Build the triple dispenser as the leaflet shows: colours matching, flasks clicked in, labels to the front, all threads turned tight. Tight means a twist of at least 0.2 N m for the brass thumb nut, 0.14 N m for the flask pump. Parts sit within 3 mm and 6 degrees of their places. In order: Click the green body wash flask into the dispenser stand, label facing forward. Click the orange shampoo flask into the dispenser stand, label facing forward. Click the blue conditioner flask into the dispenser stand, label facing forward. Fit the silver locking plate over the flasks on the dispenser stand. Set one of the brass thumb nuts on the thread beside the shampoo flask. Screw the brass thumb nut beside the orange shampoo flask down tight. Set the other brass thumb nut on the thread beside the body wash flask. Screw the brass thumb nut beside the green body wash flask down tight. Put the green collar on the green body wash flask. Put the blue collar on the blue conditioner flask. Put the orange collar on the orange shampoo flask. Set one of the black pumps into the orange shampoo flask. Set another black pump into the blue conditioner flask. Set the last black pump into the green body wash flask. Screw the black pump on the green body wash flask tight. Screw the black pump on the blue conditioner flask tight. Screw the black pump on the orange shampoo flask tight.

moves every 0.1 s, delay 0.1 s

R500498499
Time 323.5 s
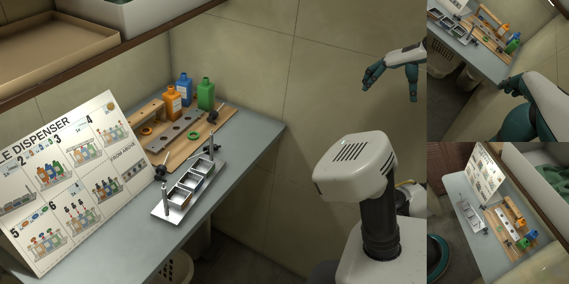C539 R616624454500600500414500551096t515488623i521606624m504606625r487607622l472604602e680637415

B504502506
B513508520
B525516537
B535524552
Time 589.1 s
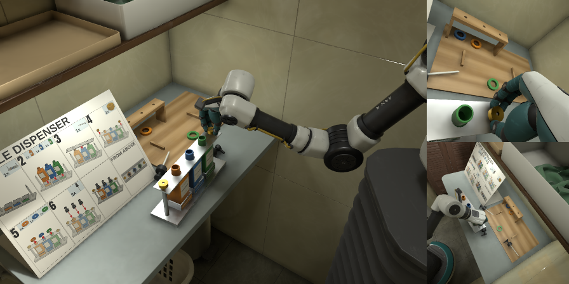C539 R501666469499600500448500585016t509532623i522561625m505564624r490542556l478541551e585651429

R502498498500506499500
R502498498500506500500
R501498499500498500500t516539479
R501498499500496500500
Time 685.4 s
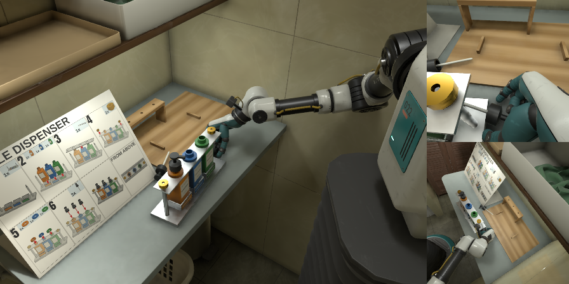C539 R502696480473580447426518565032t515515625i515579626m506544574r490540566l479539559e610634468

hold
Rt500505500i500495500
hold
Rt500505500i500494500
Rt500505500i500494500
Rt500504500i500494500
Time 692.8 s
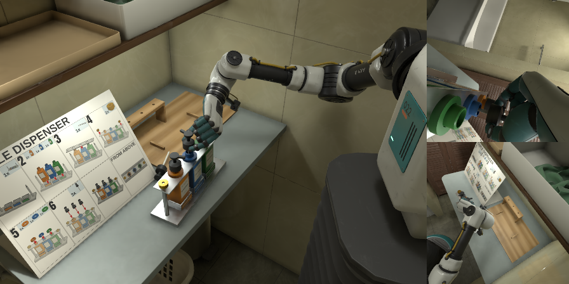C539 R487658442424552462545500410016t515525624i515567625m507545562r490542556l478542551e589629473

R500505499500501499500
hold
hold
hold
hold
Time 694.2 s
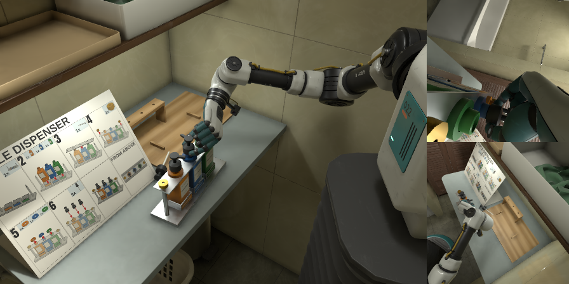C539 R487661443423551463544501410016t515525624i515567625m507545562r490542556l478542551e590631472

R501502499
R501503499
R500498499
R499496499
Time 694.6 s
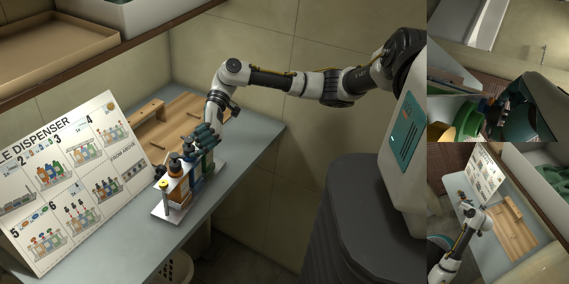C539 R487662443423551463544501410016t514525624i515567625m507545562r490542556l478542551e590632471

hold
hold
hold
hold
R500499499
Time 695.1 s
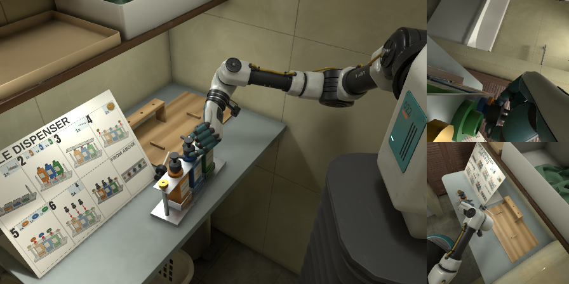C539 R487662443423551463544501410016t515525624i515567625m507545562r490542556l478542551e590632471

hold
hold
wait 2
R500498499t500506499i501492498
R500497499t500501500i500499500
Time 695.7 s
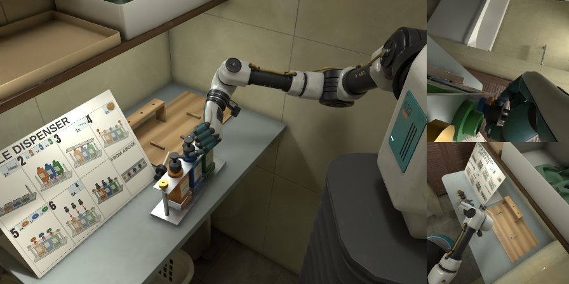C539 R487662443423551463544501410016t515525624i515567625m507545562r490542556l478542551e590632471

Rt500498500i500502500
Rt500496500i500504500
Rt500489500i500511500m500499503r500499502l500499501
Rt500486500i500514500m500499506r500497503l500499503
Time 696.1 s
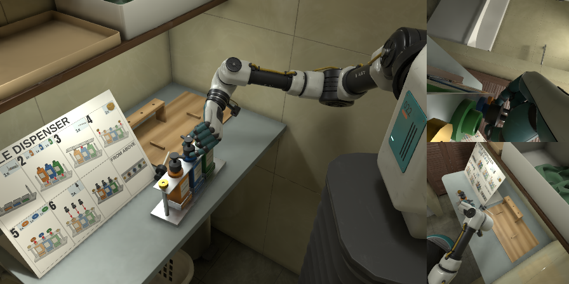C539 R487662443423551463544501410022t515522624i515571626m507545563r490542556l478542551e590632471

Rt500491500i500510500r500499506l500499503
Rm500500506r500499504l501499506
Rm500500506r500500503l501499505
Rr500500502
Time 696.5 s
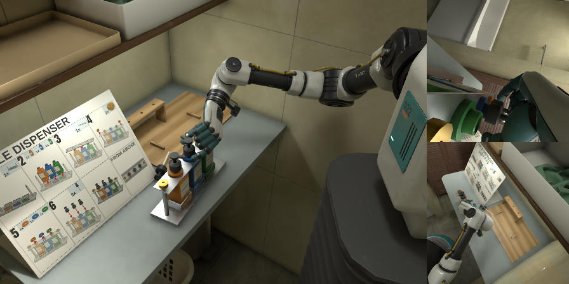C539 R487662443423551463544501410038t514511624i515583626m507544569r490540561l478540555e590632471

Rr500500502
Rm500500501r500500502l500500501
R503497500r500500502
R507494502r500500502l500499501
R510492503501500498500
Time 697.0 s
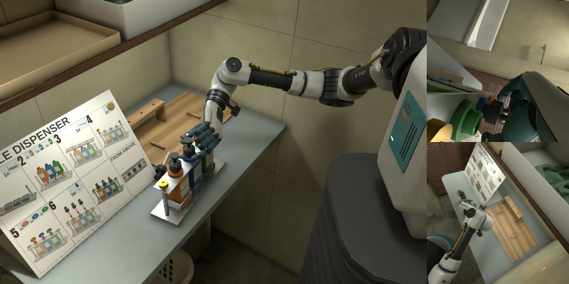C539 R487661443423551463544501410038t515510624i515583626m507544574r490540565l479540559e590631472

R510491503501502495500
R507490501501504491500
R503488499502506488500
R498481496503509486500
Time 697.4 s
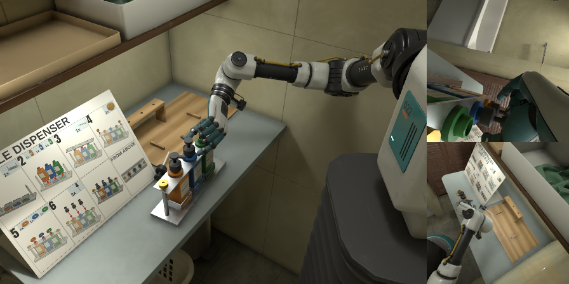C539 R491659444425557466541499409038t515510624i515583626m507544574r490540566l478539560e593626476

R493472494503512485500
R483472495503516484500
R470481499503520484500
R461498503503522483500
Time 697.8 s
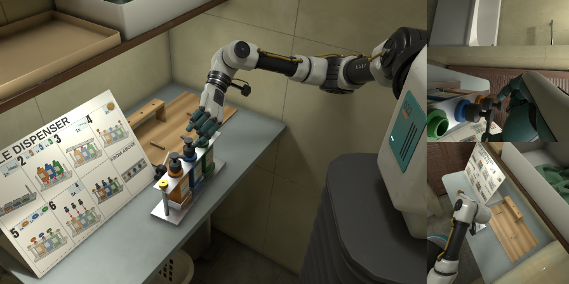C539 R489651444433571477528496404038t515510624i515583626m507544574r490540566l478539560e589626476

R459517507503521481500
R462532509503519478500
R466541509504516477500
R473546507505513479500
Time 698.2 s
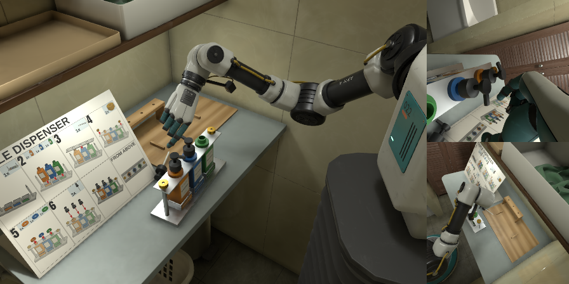C539 R473656448455589499494496400038t515510624i515583626m507544574r490540566l478539560e566637456

R480549505506510483500
R488546505507506488500
R495539504507503493500
R498529503507502498500
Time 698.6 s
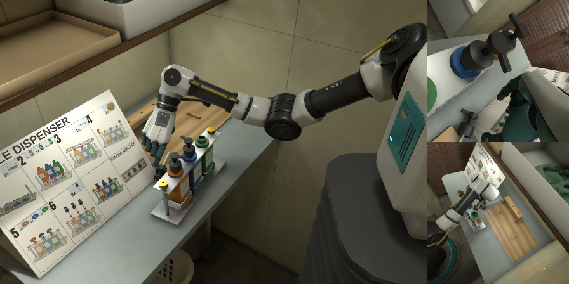C539 R464676451480597510480506402038t515510624i515583626m507544574r490540566l478539560e548635441

R499521502506501500500
R500513501
hold
hold
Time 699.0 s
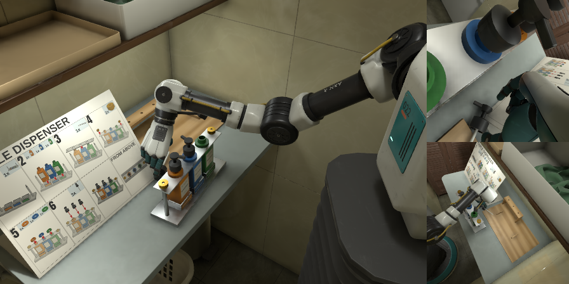C539 R463686453482597518478513403038t515510624i515583626m507544574r490540566l478539560e546635438

hold
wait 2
R501500499
R500502499
R500504500
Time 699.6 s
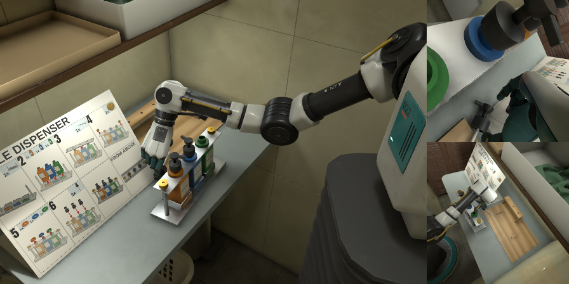C539 R463687453482597518478514403038t515510624i515583626m507544574r490540566l478539560e546635437

R500505500501500500500
R500507500
R499508500
R499507501
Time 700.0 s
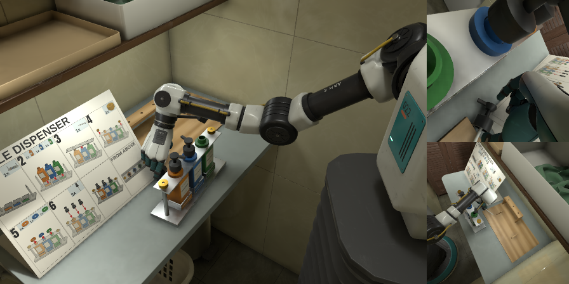C539 R462689454482597518478514403038t515510624i515583626m507544574r490540566l478539560e545635437

R499505500
R500504500
R500503500
hold
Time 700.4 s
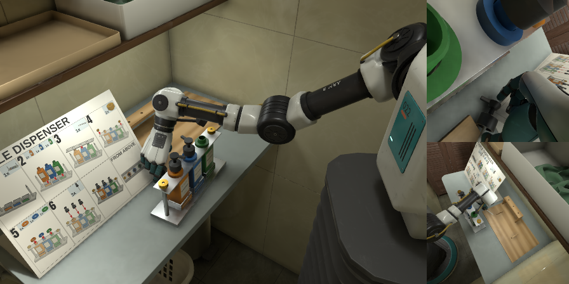C539 R462693454482597518478514403038t515510624i515583626m507544574r490540566l478539560e543634437

hold
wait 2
Rt500505500i500496500
hold
Rt500505500i500496500
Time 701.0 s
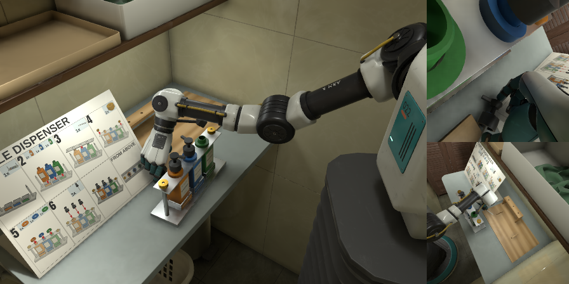C539 R462694454482597518478514403038t515511624i515583626m507544574r490540566l478539560e543633437

Rt500504500i500494500
hold
Rt500503500i500494500
Rt500499500i500498499
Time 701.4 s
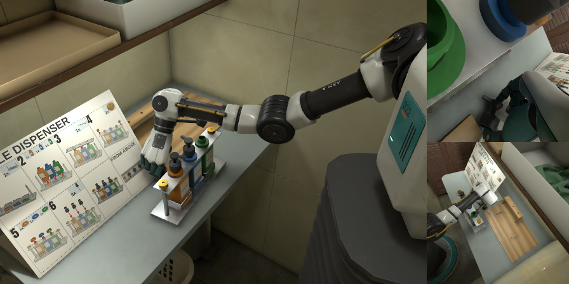C539 R462694454482597519478514403029t515517624i515576626m507544574r490540566l478539560e543633437

Rt501504500i501494499
Rt501510499i501490498m500500497r500500497l501501498
Rt501514498i502487498
Rm500500497r500500497l501500497
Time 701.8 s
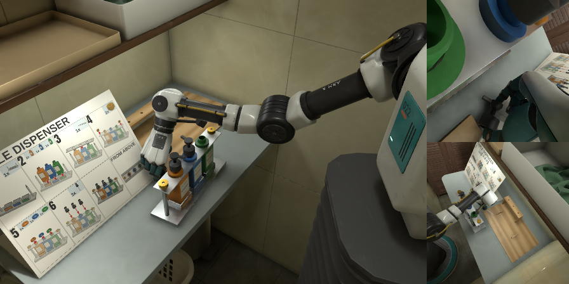C539 R461694454482597518478514403027t515517624i515574625m507544573r490540565l479539559e543633437

Rt501514498i502486498m500500497r500500497l500500497
Rm500500497r500500497
Rt501513498m500500497r500500497l500500498
Rm500500497r500500497l501501498
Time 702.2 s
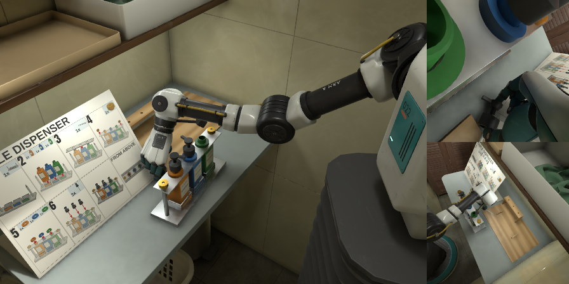C539 R461694454482597518478514403026t515518624i515574626m507544569r490540562l479539556e543633437

R501498499
R501492499m500500497r500501498l500501498
R502486500
R506481507498501500500
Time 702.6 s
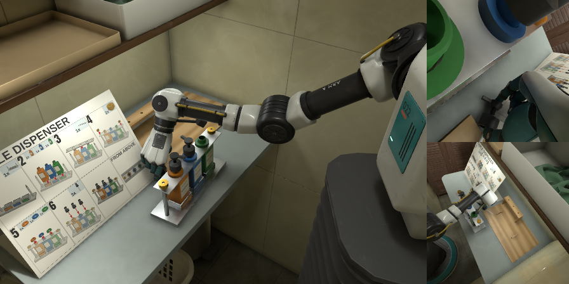C539 R461693454482597518478514403026t515518624i515573626m507544565r490540558l479541553e543633437

R510482518497503500500m500501498r499501499l500501498
R514487535499506499500
R516493547502510499500
R517496555505513499500i501487497r500502499
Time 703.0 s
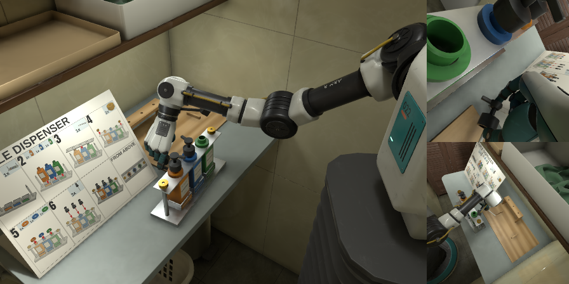C539 R465687462483597517474512404027t515518624i516573626m507545563r490541557l478542551e547633443

R516498555506514500500
R515499551505514500500
R513499545504512500500
R510499534503510501500
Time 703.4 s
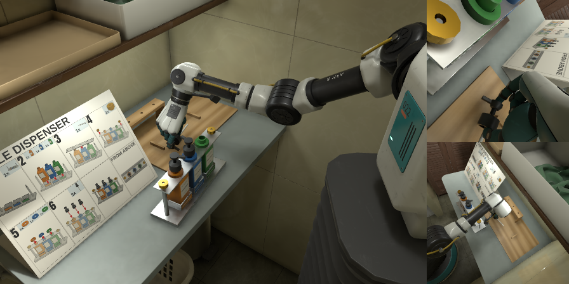C539 R472687485489596526456519412027t515518624i515573625m507545562r490543556l478542551e552630453

R508499524502508502500
R506501514499505502500
R504501507497504502500
hold
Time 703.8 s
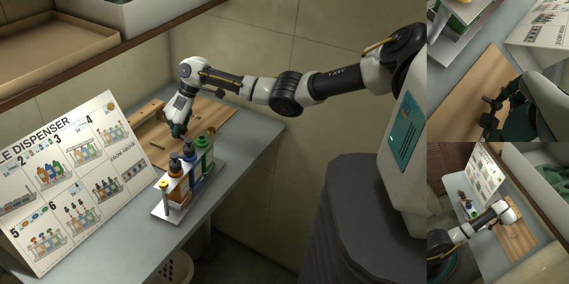C539 R475687497490595529446519418027t515518624i515573625m507545562r490543556l478542551e554628458

hold
hold
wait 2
R502498498
hold
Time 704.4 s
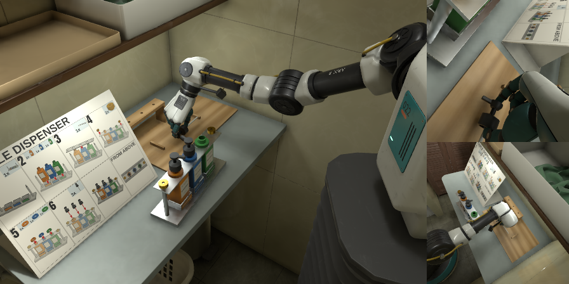C539 R475688498490596527444517419027t515518624i515573625m507545562r490543556l478542551e554627459

hold
hold
R501498498499500500500
R501498498499499500500
R501498499499499499500
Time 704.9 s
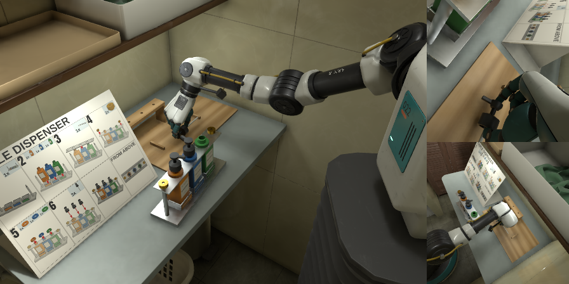C539 R475688498490596527444517419027t515518624i515573625m507545562r490543556l478542551e554627459

R501498499498498499500
R501497499498498499500
R501498499
hold
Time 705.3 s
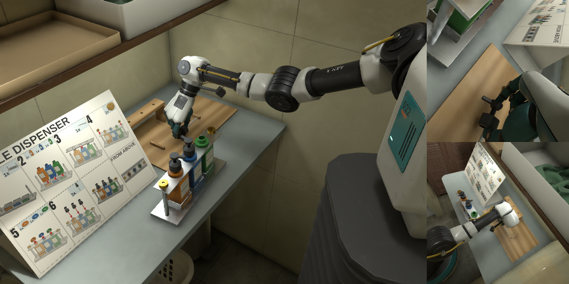C539 R475688498491597524446515417027t515518624i515573625m507545562r490543556l478542551e551625459

hold
R501499498500500500500
R502500498
R501500498
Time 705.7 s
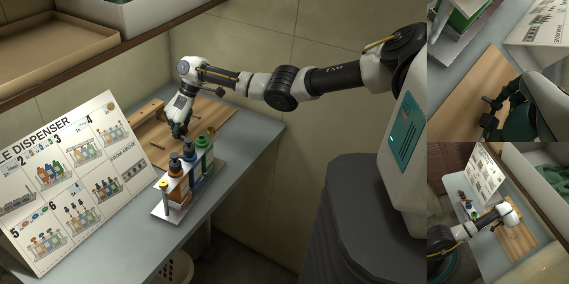C539 R475689498491597524447515417027t515518624i515573625m507545562r490543556l478542551e550624458

R502501499
R501502499
R501502498
R501502498
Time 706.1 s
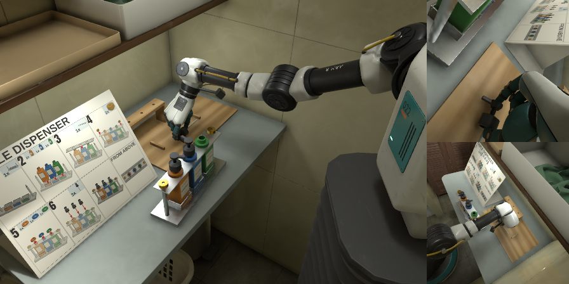C539 R475690498491597524446515417027t515518624i515573625m507545562r490543556l478542551e549624458

R502503498
R502503498
R502502498
R502497498
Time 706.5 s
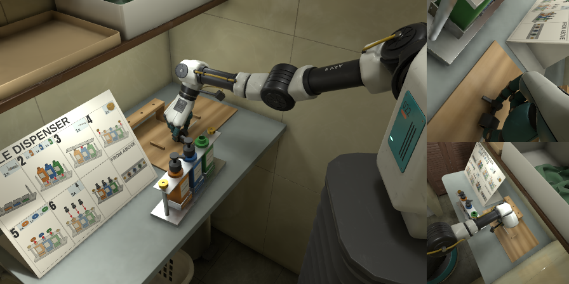C539 R475692498491597524446515417027t515518624i515573625m507545562r490543556l478542551e548623458

hold
hold
hold
hold
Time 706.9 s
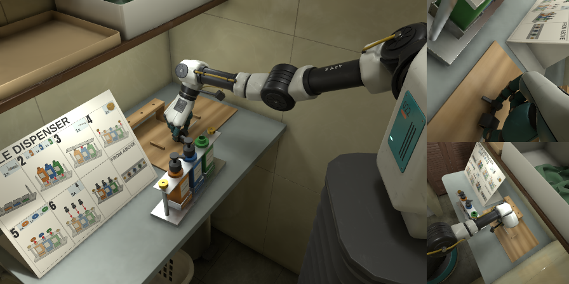C539 R475692498491597524446515417027t515517624i515573625m507545562r490543556l478542551e548623458

hold
Rt501509499i500492499
Rt500502500i500498500
Rt500498500i500501500
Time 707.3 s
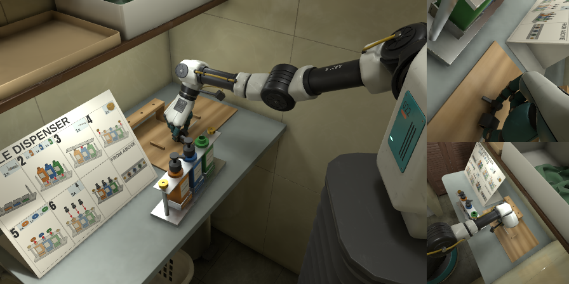C539 R475692498491597524446515417027t515517624i515574625m507545562r490543556l478542551e548623458

Rt500496500i501503500
Rt500494500i500507500m500500501r500499501l500500501
Rt500494500i500508500m500499505r500497503l500499504
Rt500497500i500505500m500498507r500498506l501497504
